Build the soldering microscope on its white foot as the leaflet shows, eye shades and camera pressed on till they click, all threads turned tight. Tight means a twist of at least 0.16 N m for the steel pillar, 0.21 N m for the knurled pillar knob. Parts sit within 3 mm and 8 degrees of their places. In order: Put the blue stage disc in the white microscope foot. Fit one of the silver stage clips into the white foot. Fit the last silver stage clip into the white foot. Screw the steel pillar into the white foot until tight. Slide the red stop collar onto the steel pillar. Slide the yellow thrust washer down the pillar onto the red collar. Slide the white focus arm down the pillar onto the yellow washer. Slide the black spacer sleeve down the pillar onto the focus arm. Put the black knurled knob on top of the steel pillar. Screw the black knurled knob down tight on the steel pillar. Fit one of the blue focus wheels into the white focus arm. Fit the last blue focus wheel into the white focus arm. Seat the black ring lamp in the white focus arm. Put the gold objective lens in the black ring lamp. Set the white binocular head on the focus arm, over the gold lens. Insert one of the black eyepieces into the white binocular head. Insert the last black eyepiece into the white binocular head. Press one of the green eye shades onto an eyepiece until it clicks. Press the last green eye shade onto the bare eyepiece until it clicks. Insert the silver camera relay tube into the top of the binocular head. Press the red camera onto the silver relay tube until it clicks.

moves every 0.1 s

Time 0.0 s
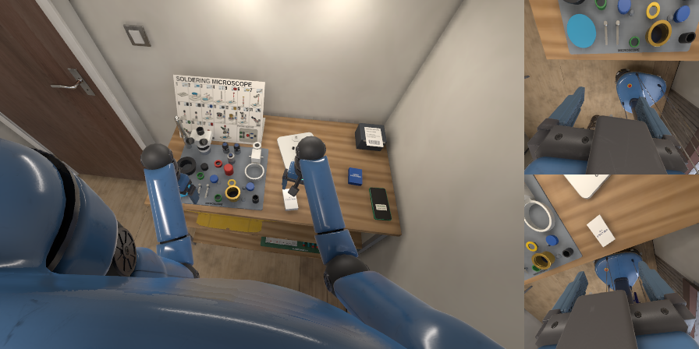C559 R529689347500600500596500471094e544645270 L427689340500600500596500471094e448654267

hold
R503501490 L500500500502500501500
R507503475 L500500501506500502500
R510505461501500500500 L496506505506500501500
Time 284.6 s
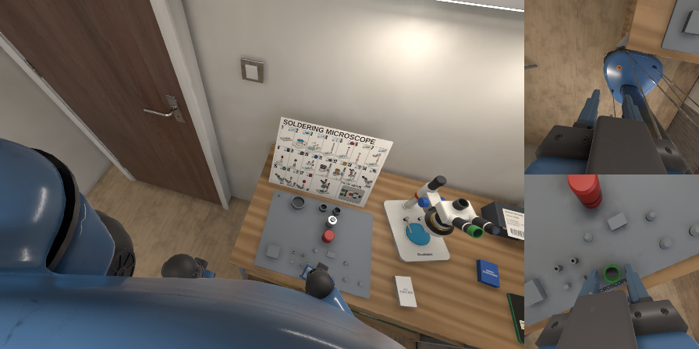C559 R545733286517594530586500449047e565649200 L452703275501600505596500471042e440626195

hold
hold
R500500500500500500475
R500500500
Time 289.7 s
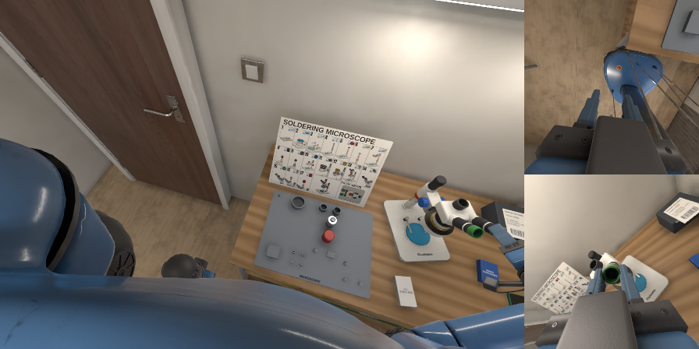C559 R657661303521548585572551453031e570653234 L452703275501600505596500471042e440626196

R500503504
R500505505
R500507506
R499507506
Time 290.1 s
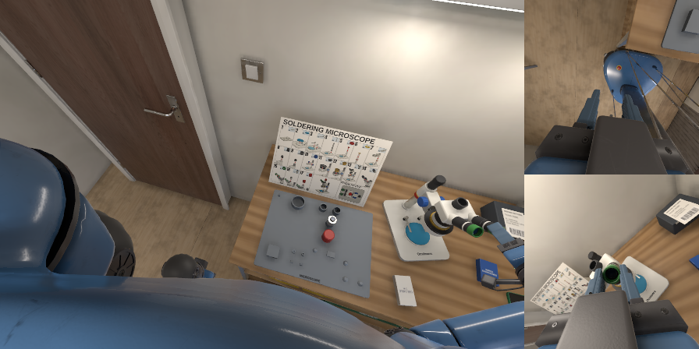C558 R658661304522547585572551453031e570653235 L452703276501600505596500471042e441626197

R499507506
hold
hold
hold
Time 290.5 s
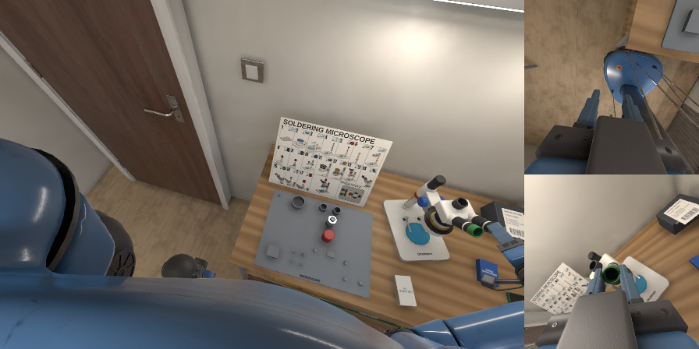C559 R658661304522547585572551453031e570653235 L452703276501600505596500471042e441626197

R499504503
R499502501499500501510
hold
hold
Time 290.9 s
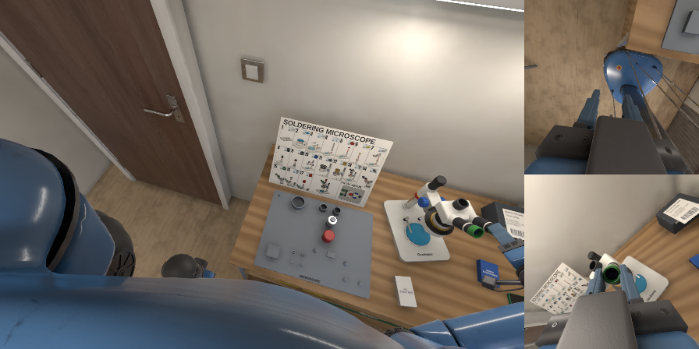C559 R658661303522548585572551453031e570653234 L452703275501600505596500471042e440626196

hold
R500501501
hold
hold
hold
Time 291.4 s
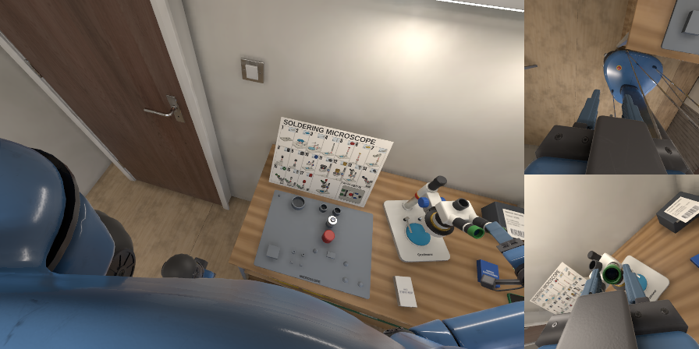C559 R657662303522548585572551453041e570653234 L452703275501600505596500471042e440626195

hold
hold
R501499500
R501499499
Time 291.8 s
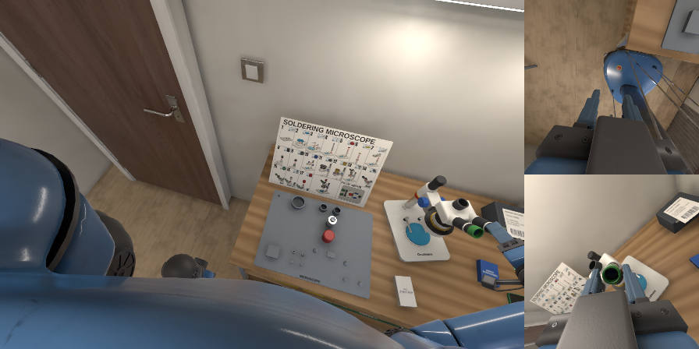C559 R658662303522548585572551453041e570653234 L452703275501600505596500471042e440626195

hold
hold
hold
R496493489
R490488478499500500500
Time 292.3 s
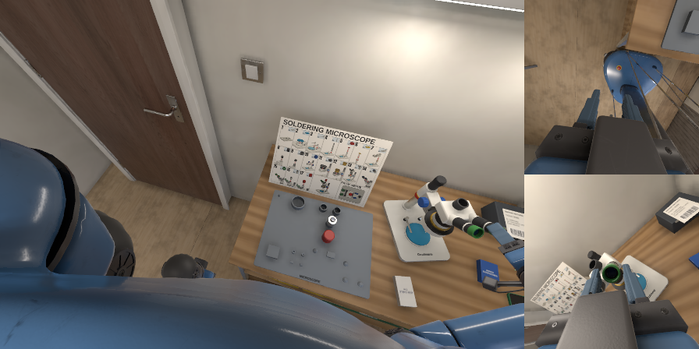C559 R657660301522548585572551453041e569653233 L452703275501600505596500471042e440626195

R476492481494500500500
R462499489489500500503
R454506498486500500500
R451511505485500500500
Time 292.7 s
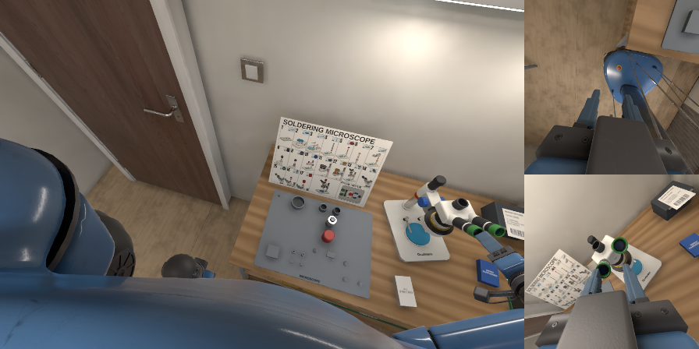C559 R642660296522560577572544446043e558654231 L452703276501600505596500471042e440626196

R452516509485500500500
R455519511486500500500
R458521514488500500500
R460524516490500500500
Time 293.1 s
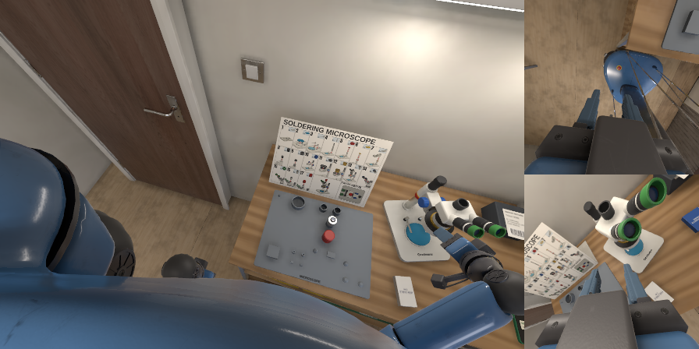C559 R622668300523575562572530437044e545654225 L452703275501600505596500471042e440626195

R462526518491500500500
R464528520492500500503
R465529521492500500500
R465529521492500501500
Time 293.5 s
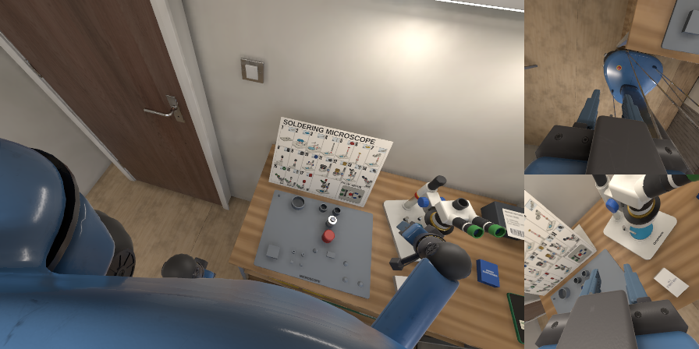C559 R605680309524583551571521433044e544653219 L452703275501600505596500471042e440626196

R466529522493500501500
R466529522493500500500
R466529521493500500500
R466529521493500501500
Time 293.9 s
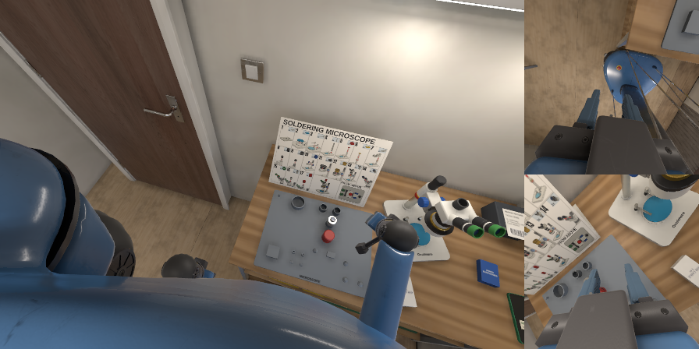C559 R590694319524588541571513431047e549654220 L452703275501600505596500471042e440626196

R466529522493500501500
R466528522493500500500
R466528521492500500500
R467528520492500501500
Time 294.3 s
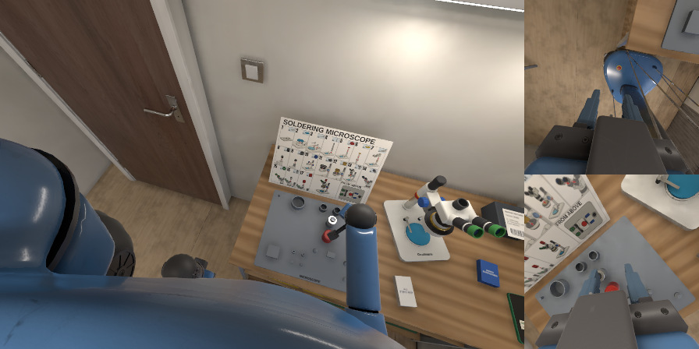C559 R574707328525592530570504429047e552655231 L452703275501600505596500471042e440626196

R473528517494500501500
R481525512496500501500
R490515505
R497504501
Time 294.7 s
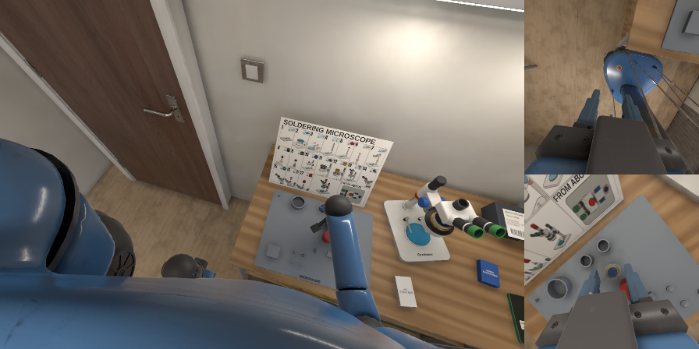C559 R566717333525594524570500429047e552654239 L452703275501600505596500471042e440626195

hold
hold
R501512500
R501524501
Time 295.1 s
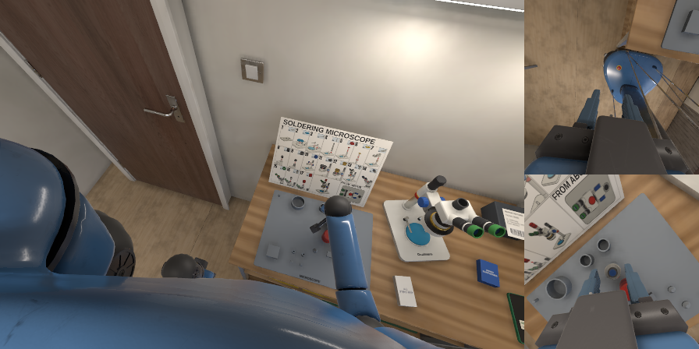C559 R566719334524594524570500429047e552654240 L452703276501600505596500471042e440626196

R500525501
R500521500
R500512499
hold
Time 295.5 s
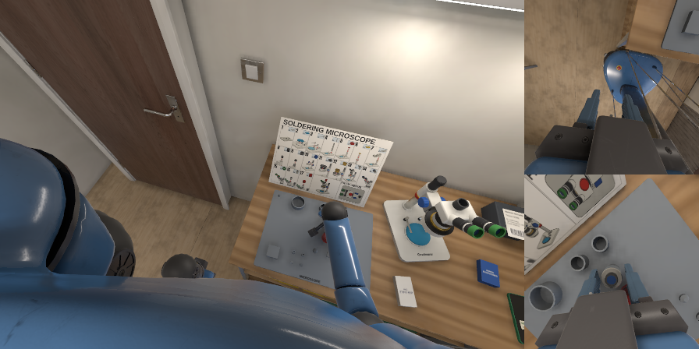C559 R566728333524594524570500429047e552654242 L452703275501600505596500471042e440626195

hold
R500500499500500500477
R500500500
hold
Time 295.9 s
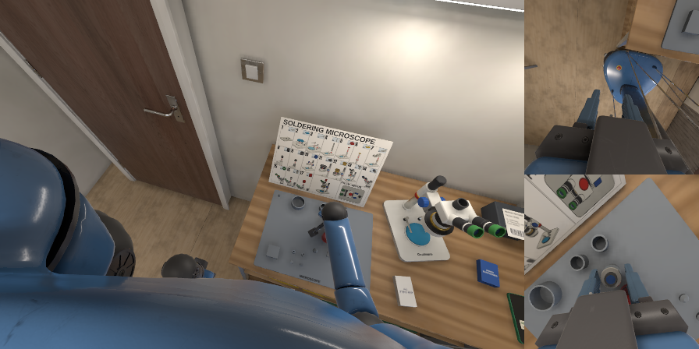C559 R566728333524594524570500429047e552654242 L452703275501600505596500471042e440626196

hold
hold
hold
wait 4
R500500501
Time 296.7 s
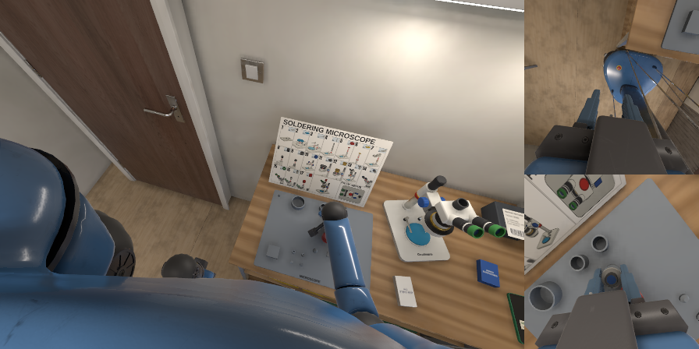C559 R566728333524594524570500429033e552654242 L452703275501600505596500471042e440626195

hold
hold
hold
R500486500
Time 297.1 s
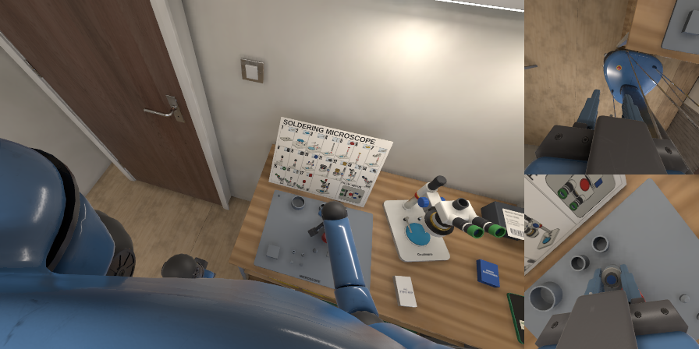C559 R566728334524594524570500429033e552654242 L452703275501600505596500471042e440626195

R501472500
R509465499
R519463498
R529464498
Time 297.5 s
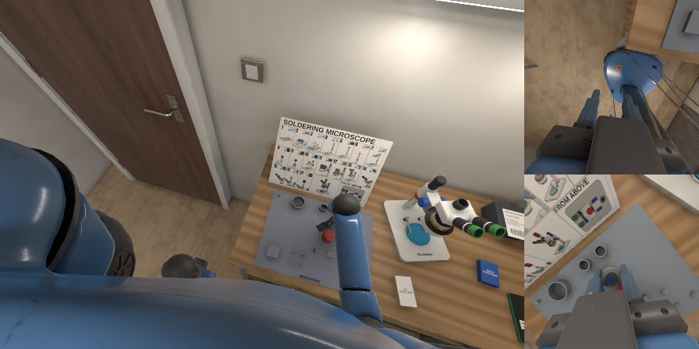C559 R572712333524594524570501429033e553654239 L452703275501600505596500471042e440626196

R536466497500499499500
R539467497
R539468497
R539467497
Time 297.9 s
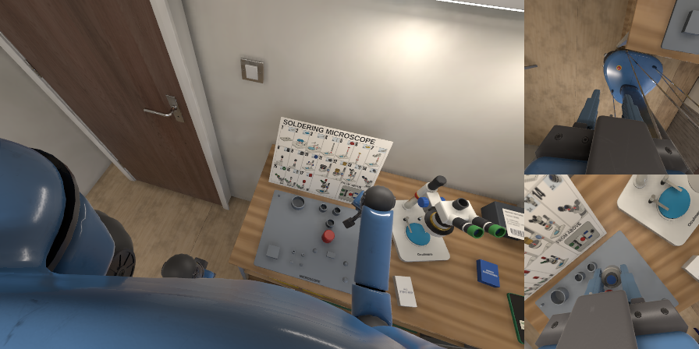C559 R589697332524594525571501430033e555654240 L452703275501600505596500471042e440626195

R539467497500499500500
R538467497
R538466497
R538467497
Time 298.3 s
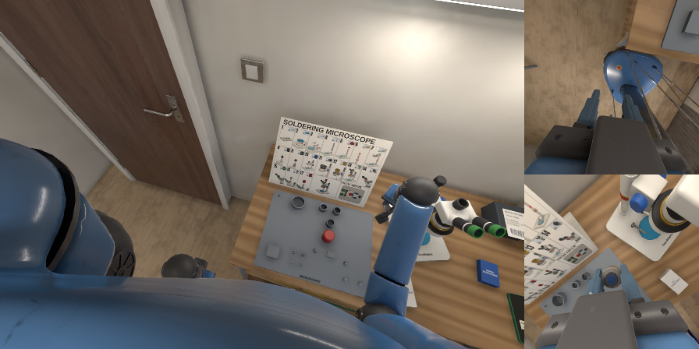C559 R606682331523594525572501431033e560653246 L452703275501600505596500471042e440626195

R539467497
R539467497499499500500
R539468497
R541470497
